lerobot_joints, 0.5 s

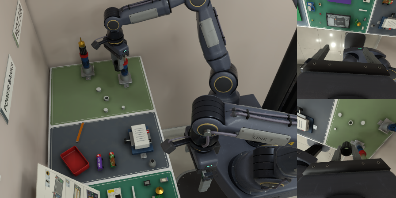R joints 25 19 14 82 -25 77 -35, 464 -384 201, 0 0 -100, 49 -87 -1, 31. L joints -19 -4 2 95 -19 96 20, 332 216 335, 0 0 -100, 0 -100 0, 110. Torso joints 509. Base. Camera 538 574 1059, -14 -65 -75, -98 21 0
{"right_j1.pos": 24.5, "right_j2.pos": 19.0, "right_j3.pos": 14.5, "right_j4.pos": 81.8, "right_j5.pos": -24.8, "right_j6.pos": 77.1, "right_j7.pos": -35.1, "right_grip.pos": 28, "left_j1.pos": -19.0, "left_j2.pos": -3.7, "left_j3.pos": 2.1, "left_j4.pos": 94.6, "left_j5.pos": -18.6, "left_j6.pos": 96.3, "left_j7.pos": 20.2, "left_grip.pos": 100, "t1.pos": 509.5, "forward.pos": 0.0, "left.pos": 0.0, "turn_left.pos": 0.0}

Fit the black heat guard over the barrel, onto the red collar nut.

{"right_j1.pos": 34.1, "right_j2.pos": 17.7, "right_j3.pos": 10.9, "right_j4.pos": 72.4, "right_j5.pos": -21.7, "right_j6.pos": 82.4, "right_j7.pos": -51.7, "right_grip.pos": 25, "left_j1.pos": -19.0, "left_j2.pos": -3.7, "left_j3.pos": 2.1, "left_j4.pos": 94.5, "left_j5.pos": -18.7, "left_j6.pos": 96.3, "left_j7.pos": 20.2, "left_grip.pos": 100, "t1.pos": 509.4, "forward.pos": -0.2, "left.pos": -0.1, "turn_left.pos": 0.0}
